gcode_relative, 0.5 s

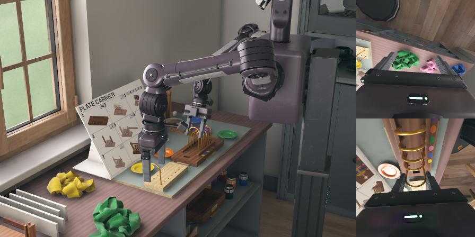R 406 -163 120, 7 32 -94, -98 21 0, 53. L 331 506 286, 0 0 -100, 0 100 0, 110. Base. Camera -159 1765 973, 29 -88 -36, -95 -32 0

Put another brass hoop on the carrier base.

T1 G91 G1 X-0.2 Y-1.1 Z-8.7 A0.0 B0.0 C0.0 S44.2
T2 G91 G1 X0.4 Y0.3 Z-0.3
